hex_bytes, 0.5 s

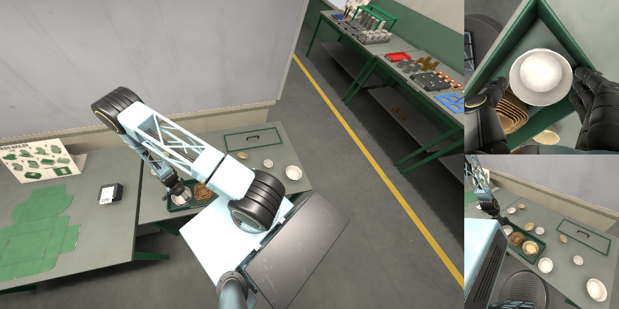R -350 1116 386, -2 100 1, -80 -2 60, 130, tips 0 -78 176, 30 72 178, 0 75 179, -30 73 178. Base. Camera 1184, 0 85 53, 100 0 0

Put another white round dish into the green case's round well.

7FD8067998008008002188007EF8048008008008008097F28007E7802800800800
